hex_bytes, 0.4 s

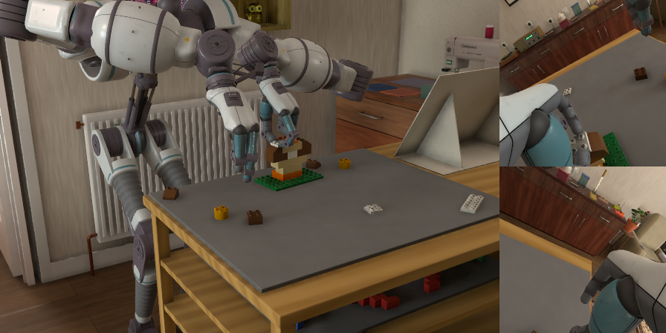R -24 397 1168, 0 100 0, 28 0 -96, 23, tips 21 28 153, 22 88 155, 9 54 93. L 64 435 1461, -3 100 -1, -63 -2 78, 13, tips 24 -35 133, 27 -81 135, 9 -56 79. Base. Camera 546, -1 32 95, 100 2 0

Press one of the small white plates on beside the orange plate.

84F7B38377FD80182BCEA8008008008008008008008008007FC7FE7C1800800800FFF7EA88E8347EB77D847800800800800800800
